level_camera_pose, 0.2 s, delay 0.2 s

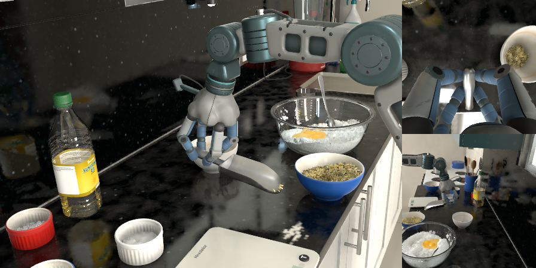R -18 397 884, -24 96 15, 94 20 28, 27, tips 0 -24 157, 25 0 157, 0 22 156, -22 0 156. Camera 509, -2 37 93, 100 7 0
R496599471476596515594520528027t500500500i500500500m500500500r500500500

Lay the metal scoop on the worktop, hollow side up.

R505613459480598499596520521012t500520490i471493484m504475486r526493485
